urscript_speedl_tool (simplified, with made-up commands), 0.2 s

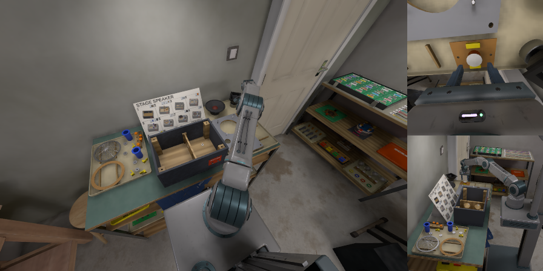R 325 676 808, 20 98 8, -41 1 91, 56. Base. Camera 1598, 0 77 64, 100 0 0

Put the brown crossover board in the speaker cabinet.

speedl(in_tool([0.013, -0.002, 0.054, 0.00, 0.00, 0.00]), a=5)
rq_move(125)
set_base([0.000, 0.000, 0.00])
